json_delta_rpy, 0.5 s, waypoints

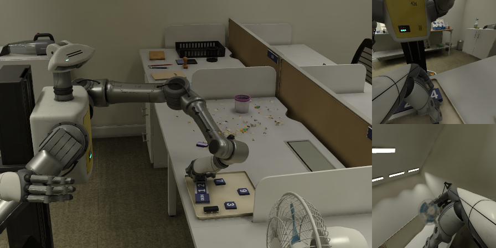R 110 -596 355, 95 26 -18, 31 -90 31, 104, tips 9 -10 133, 25 112 135, 7 113 135, -11 113 131. L 538 -4 20, 5 53 -85, 100 -9 0, 20, tips 16 -25 122, 17 -77 124, 7 -47 79, -11 -43 70. Base. Camera 266 -1634 920, 12 92 -38, 99 -13 1

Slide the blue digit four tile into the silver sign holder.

{"right": {"position": {"x": -0.1, "y": 0.4, "z": 0.3}, "rotation": {"roll": -0.1, "pitch": 0.0, "yaw": 0.0}, "thumb": {"thumb_x": 0.0, "thumb_y": 0.1, "thumb_z": 0.0}, "index": {"index_x": 0.0, "index_y": -0.1, "index_z": 0.0}, "ring": {"ring_x": 0.0, "ring_y": -0.1, "ring_z": 0.0}}, "left": {"position": {"x": 5.3, "y": 17.4, "z": 9.6}, "rotation": {"roll": -12.4, "pitch": -4.2, "yaw": -1.0}, "thumb": {"thumb_x": -0.5, "thumb_y": 0.3, "thumb_z": -0.3}, "index": {"index_x": -0.4, "index_y": 0.2, "index_z": 0.0}, "middle": {"middle_x": 0.0, "middle_y": -0.5, "middle_z": 1.2}, "ring": {"ring_x": 0.0, "ring_y": 0.0, "ring_z": 0.5}}, "base": {"forward": -0.1, "left": -0.1, "turn_left": 0.0}}
